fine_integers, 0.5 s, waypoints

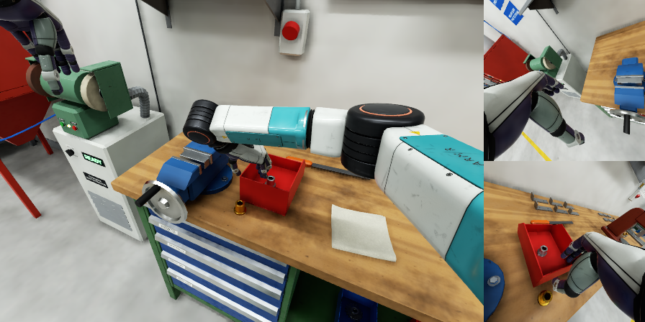R 599 -216 1039, 16 -6 -98, -8 -100 5, 45, tips 15 18 122, 21 77 123, 4 78 123, -12 78 120, -28 80 107. L 625 130 1321, 0 0 -100, -100 0 0, 93, tips 15 10 122, 21 -103 119, 4 -105 123, -13 -106 119, -28 -101 98. Camera 115 -29 1446, 76 -26 -59, -32 -95 0
59935,-21569,103900,30739,-1140,2584,4496,1506,1766,12183,2132,7723,12280,356,7801,12309,-1242,7793,11970,-2768,7983,10681,62545,13014,132054,22213,-22211,-16,9310,1497,969,12203,2127,-10340,11906,398,-10491,12290,-1257,-10562,11937,-2837,-10150,9842

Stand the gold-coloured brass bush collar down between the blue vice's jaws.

57720,-17473,100173,29708,-6760,3382,4480,1512,1774,12184,2131,7688,12278,358,7806,12306,-1238,7739,11983,-2765,8002,10684,62557,13013,132087,22210,-22214,-5,9310,1497,969,12203,2127,-10340,11906,398,-10491,12290,-1257,-10562,11937,-2837,-10150,9842
